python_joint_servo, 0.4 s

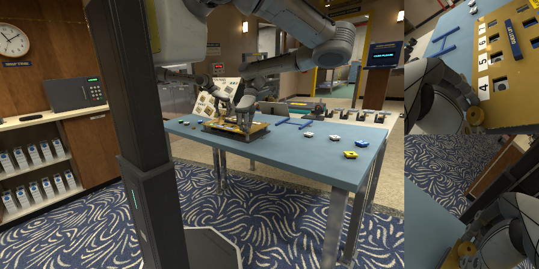R joints 50 39 -82 119 90 -87 -98, 340 -117 917, 0 0 -100, -99 -10 0, 15, tips 16 34 134, 26 66 136, 7 65 135, -11 46 60. L joints 28 55 -61 116 55 -44 -7, 498 176 914, -2 1 -100, -39 92 2, 31, tips 15 -27 134, 25 -74 136, 7 -75 135, -11 -43 72. Torso joints 917. Base. Camera -352 -622 1196, 61 72 -33, 74 -66 -9
right.servo_j([0.867, 0.675, -1.431, 2.069, 1.565, -1.521, -1.716])
right.gripper.move(0.015)
right.move_thumb(0.016, 0.034, 0.134)
right.move_index(0.026, 0.066, 0.136)
right.move_middle(0.007, 0.065, 0.135)
right.move_ring(-0.011, 0.046, 0.060)
left.servo_j([0.486, 0.956, -1.058, 2.017, 0.963, -0.763, -0.120])
left.gripper.move(0.031)
left.move_thumb(0.015, -0.027, 0.134)
left.move_index(0.025, -0.074, 0.136)
left.move_middle(0.007, -0.075, 0.135)
left.move_ring(-0.011, -0.043, 0.072)
torso.move(0.917)
base.move(0.000, 0.000, 0.000)

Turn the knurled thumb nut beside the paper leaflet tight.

right.servo_j([0.868, 0.674, -1.431, 2.065, 1.565, -1.522, -1.719])
right.gripper.move(0.000)
right.move_thumb(0.018, 0.065, 0.122)
right.move_index(0.022, 0.048, 0.129)
right.move_middle(0.006, 0.051, 0.129)
left.servo_j([0.109, 0.573, -0.769, 2.063, 0.039, -1.227, 0.785])
left.move_ring(-0.011, -0.043, 0.071)
